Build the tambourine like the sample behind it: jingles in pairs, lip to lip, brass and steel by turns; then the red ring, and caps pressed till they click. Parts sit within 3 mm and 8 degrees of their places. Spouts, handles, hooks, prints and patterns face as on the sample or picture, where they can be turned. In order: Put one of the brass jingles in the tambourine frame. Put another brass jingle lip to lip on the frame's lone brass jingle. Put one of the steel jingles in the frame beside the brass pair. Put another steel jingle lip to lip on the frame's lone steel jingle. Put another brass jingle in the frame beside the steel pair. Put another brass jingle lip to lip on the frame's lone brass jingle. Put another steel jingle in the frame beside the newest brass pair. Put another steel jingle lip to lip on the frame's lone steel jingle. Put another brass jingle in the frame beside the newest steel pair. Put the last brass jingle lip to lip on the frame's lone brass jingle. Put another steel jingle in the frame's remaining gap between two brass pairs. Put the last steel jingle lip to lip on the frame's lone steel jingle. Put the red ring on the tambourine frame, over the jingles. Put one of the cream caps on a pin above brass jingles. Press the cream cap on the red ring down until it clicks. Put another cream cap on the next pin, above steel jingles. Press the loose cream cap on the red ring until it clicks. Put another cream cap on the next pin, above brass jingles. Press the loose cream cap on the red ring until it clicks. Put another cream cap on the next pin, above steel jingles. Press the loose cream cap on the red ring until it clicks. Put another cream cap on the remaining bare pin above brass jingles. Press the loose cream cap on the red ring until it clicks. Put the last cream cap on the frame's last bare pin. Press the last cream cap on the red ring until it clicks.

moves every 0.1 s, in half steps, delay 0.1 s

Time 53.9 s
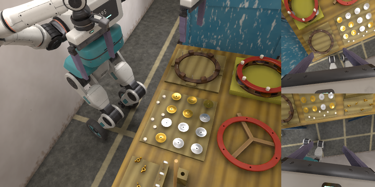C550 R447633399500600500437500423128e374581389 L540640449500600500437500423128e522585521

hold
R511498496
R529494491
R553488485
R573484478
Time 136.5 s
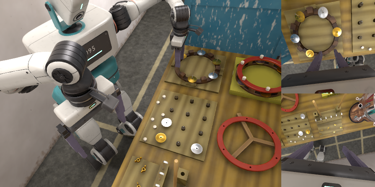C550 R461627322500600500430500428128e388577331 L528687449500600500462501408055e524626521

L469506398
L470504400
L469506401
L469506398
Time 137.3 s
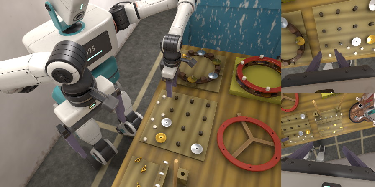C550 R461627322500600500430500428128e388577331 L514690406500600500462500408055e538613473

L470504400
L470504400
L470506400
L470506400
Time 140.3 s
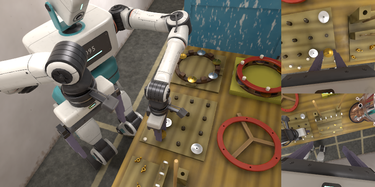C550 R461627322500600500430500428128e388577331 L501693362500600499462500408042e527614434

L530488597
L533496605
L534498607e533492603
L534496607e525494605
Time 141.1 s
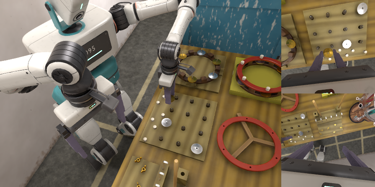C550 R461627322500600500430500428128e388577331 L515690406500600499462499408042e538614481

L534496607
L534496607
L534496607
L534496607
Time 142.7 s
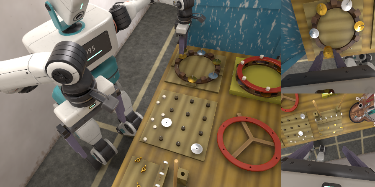C550 R461627322500600500430500428128e388577331 L537689479500600500462500408042e499638542

hold
L500502500
L500506500
L500512500
L500518500
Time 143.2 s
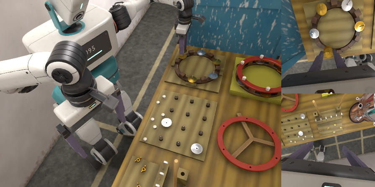C550 R461627322500600500430500428128e388577331 L537690480500600500462500408042e499638542

L500524500
L500528500
L500530500
L500526500
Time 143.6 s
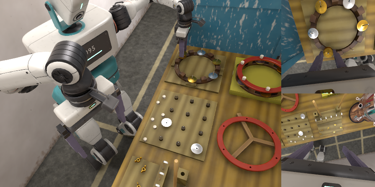C550 R461627322500600500430500428128e388577331 L537695480500600500462500408042e498637543

L500514500
hold
L500500500
hold
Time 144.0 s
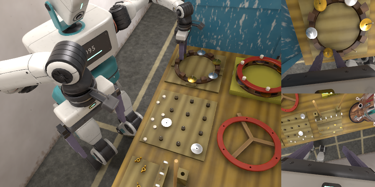C550 R461627322500600500430500428128e388577331 L537698480500600500462500408042e498637543

L500500500500500500510
L500500500500500500508
hold
hold
hold
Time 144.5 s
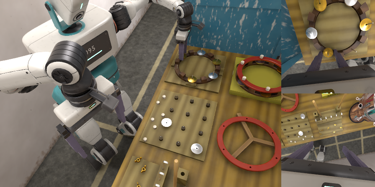C550 R461627322500600500430500428128e388577331 L537698480500600500462500408050e498637543

hold
L500478500
L501456497
L495446482e523500488
L490448465
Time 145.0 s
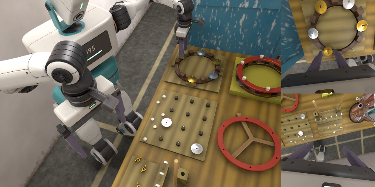C550 R461627322500600500430500428128e388577331 L537690478500600500462500408050e500637542

L481468435
L474492411500500500505
L470506400
L469508398
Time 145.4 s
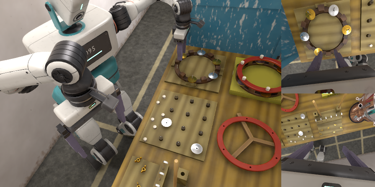C550 R461627322500600500430500428128e388577331 L532687461501600500462500408053e514631533

L469508398
L471508397
L470506396e564462404
L470506396e555462397
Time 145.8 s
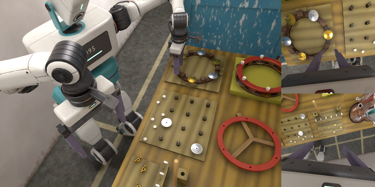C550 R461627322500600500430500428128e388577331 L525688438500600500462501408055e530623513

L471506397e545466391
L471508397e535472389
L471506397
L471504397
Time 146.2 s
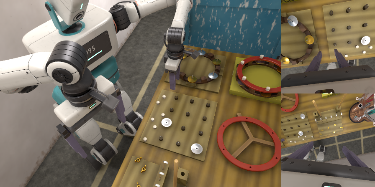C550 R461627322500600500430500428128e388577331 L519690416500600501462501408055e538617488

L471506397
L471506397
L471506397
L472506399
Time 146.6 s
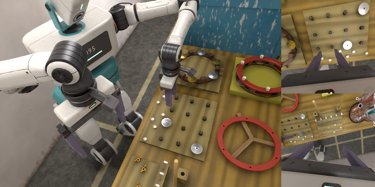C550 R461627322500600500430500428128e388577331 L512691394500600501462501408055e538616464

L474506407e479498407
L477508421e478496426
L487514448
L494520472
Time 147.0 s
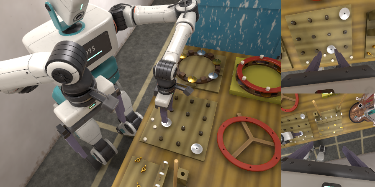C550 R461627322500600500430500428128e388577331 L507693377500600500462501408055e534616447

L498516488
hold
hold
hold
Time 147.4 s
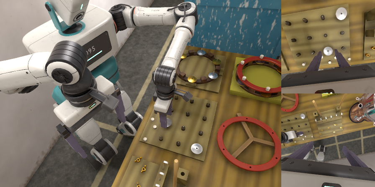C550 R461627322500600500430500428128e388577331 L507695376500600500462500408055e533617445

hold
L502510499
L500522500
L500526500
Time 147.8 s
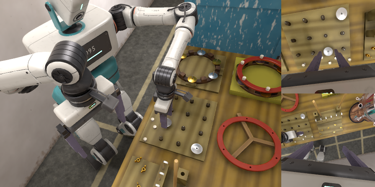C550 R461627322500600500430500428128e388577331 L507698376500600500462500408055e533618445

L500524500
L500514500
hold
hold
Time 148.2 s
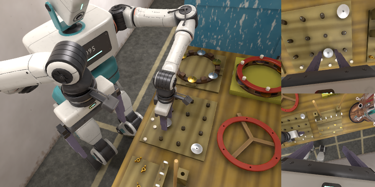C550 R461627322500600500430500428128e388577331 L507701376500600500462500408055e533620445

L500500500500500500484
hold
hold
hold
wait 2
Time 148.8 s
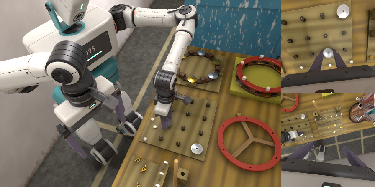C550 R461627322500600500430500428128e388577331 L507701376500600500462500408042e533620445

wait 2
L501476502
L502456508
L510456535
L517470568
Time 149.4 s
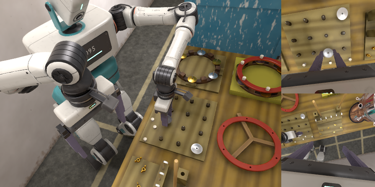C550 R461627322500600500430500428128e388577331 L508694379500600500462500408042e535616449

L525480591
L527488604
L527492608
L526492609e503500610
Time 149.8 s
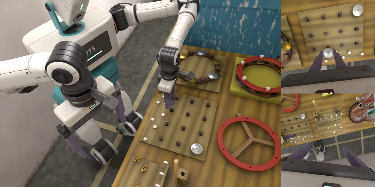C550 R461627322500600500430500428128e388577331 L513691400500600499462499408042e539616471

L527492608e494502615
L528492610e485510618
L528494610
L528492610
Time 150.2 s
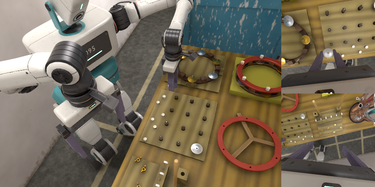C550 R461627322500600500430500428128e388577331 L519689424500600499462499408042e536618498

L528492610
L529492607
L526492597
L523494583
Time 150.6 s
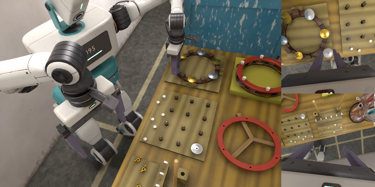C550 R461627322500600500430500428128e388577331 L525687446500600499462499408042e524626522

L516504558
L509512534
L504510516
hold
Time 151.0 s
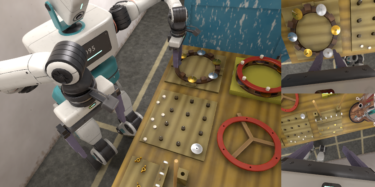C550 R461627322500600500430500428128e388577331 L527688455500600499462500408042e517629530

hold
hold
L502504499
L502508499
L500512500
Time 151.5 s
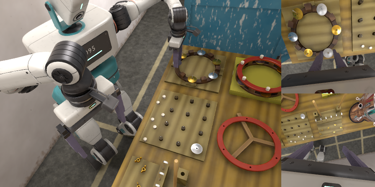C550 R461627322500600500430500428128e388577331 L528689455500600500462500408042e517629529

L500518500
L500528500
L500534500
L500534500
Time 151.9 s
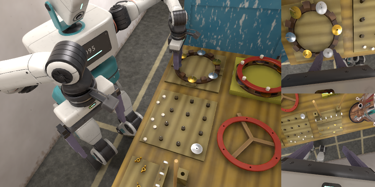C550 R461627322500600500430500428128e388577331 L527694455500600500462500408042e517630530

L500530500
L500518500
hold
hold
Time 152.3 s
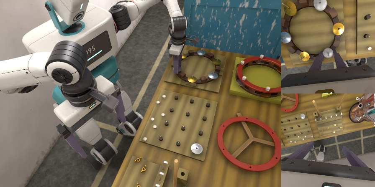C550 R461627322500600500430500428128e388577331 L527699455500600500462500408042e517630530

L500500500500500500510
L500500500500500500508
hold
hold
hold
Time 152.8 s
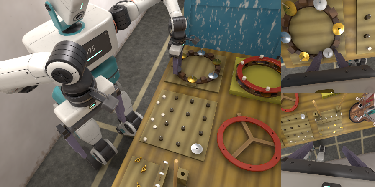C550 R461627322500600500430500428128e388577331 L527699455500600500462500408050e517630530

hold
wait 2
L500476500
L501454497
L501440486
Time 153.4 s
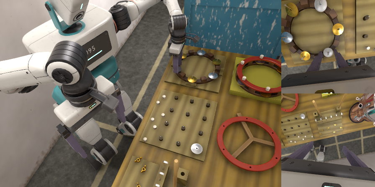C550 R461627322500600500430500428128e388577331 L528694455500600499462500408050e517629530

L502440467
L503464435
L505494406501500502505e565462407
L505508392e563458395
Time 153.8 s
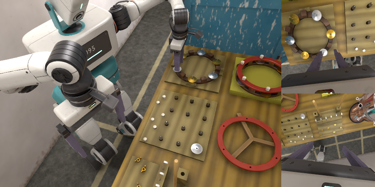C550 R461627322500600500430500428128e388577331 L528687442500600500462500408050e527624517

L507506391e551460390
L506506390e541472388
L507508389
L507508389
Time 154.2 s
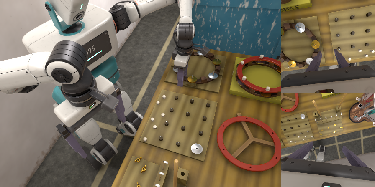C550 R461627322500600500430500428128e388577331 L530688418499600501462501408055e537617492

L507508389
L507508389
L507508389
L507508389
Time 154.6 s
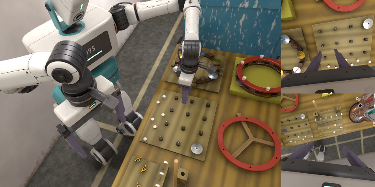C550 R461627322500600500430500428128e388577331 L531689394499600501462500408055e539616468

L507508389e482500396
L507508389
L508508390
L508508390
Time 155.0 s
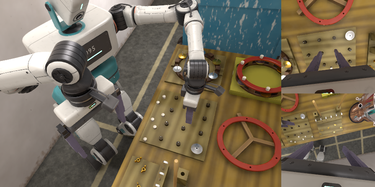C550 R461627322500600500430500428128e388577331 L532691370499600501462500408055e533617444

L510508390
L509508399
L508510416
L509516441
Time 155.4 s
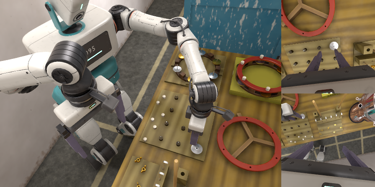C550 R461627322500600500430500428128e388577331 L533692348499600501462500408055e519622422

L507524467
L506518485
hold
hold
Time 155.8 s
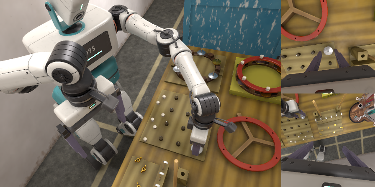C550 R461627322500600500430500428128e388577331 L534696344499600500462500408055e513625416

hold
L503510501
L503522501
L500528500
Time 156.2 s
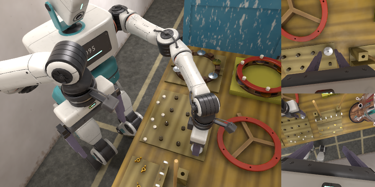C550 R461627322500600500430500428128e388577331 L534698344500600500462500408055e514626416

L500522500
L500514500
hold
hold
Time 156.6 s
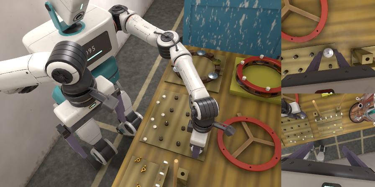C550 R461627322500600500430500428128e388577331 L534701344500600500462500408055e513628416

L500498500500500500484
hold
hold
hold
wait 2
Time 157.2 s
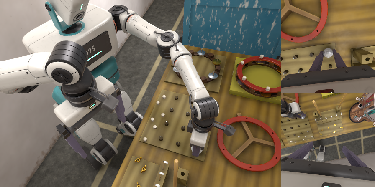C550 R461627322500600500430500428128e388577331 L534701344500600500462500408042e513628416

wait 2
L500480500
L500460504
L498456530
L497468561
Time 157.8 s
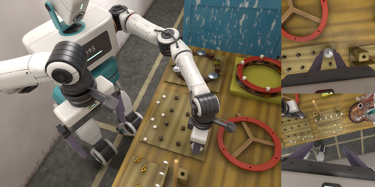C550 R461627322500600500430500428128e388577331 L534695346500600500462500408042e517624420

L495480587
L492490602
L493494609e557476608
L493496609
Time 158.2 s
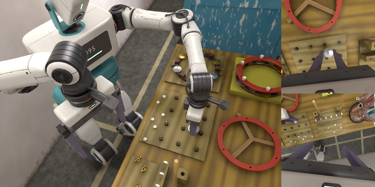C550 R461627322500600500430500428128e388577331 L533692367500600499462499408042e532618443

L493496609
L493496609
L493494609
L493494609
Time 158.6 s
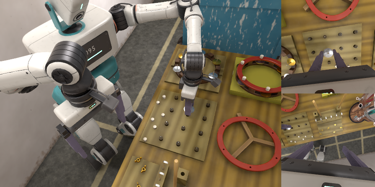C550 R461627322500600500430500428128e388577331 L531690390500600499462499408042e538616465

L493496609
L493496609
L493494609
L493494609
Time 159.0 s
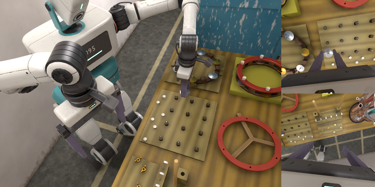C550 R461627322500600500430500428128e388577331 L530689413500600499462499408042e538618489

L493496609
L493496609
L493494609
L494494606
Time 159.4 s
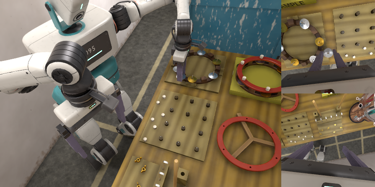C550 R461627322500600500430500428128e388577331 L529688437500600499462499408042e530623513

L495496594
L497498577
L498504554
L498512533
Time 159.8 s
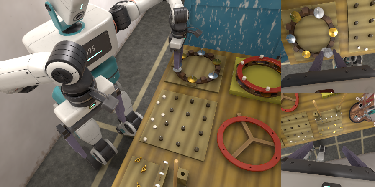C550 R461627322500600500430500428128e388577331 L528687453500600499462499408042e519629528

hold
L500504504
L500500500502500499500
L500500500
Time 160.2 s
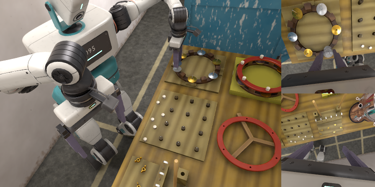C550 R461627322500600500430500428128e388577331 L527689455500600500462500408042e517629529

hold
hold
L500504500
L500508500
L501512502
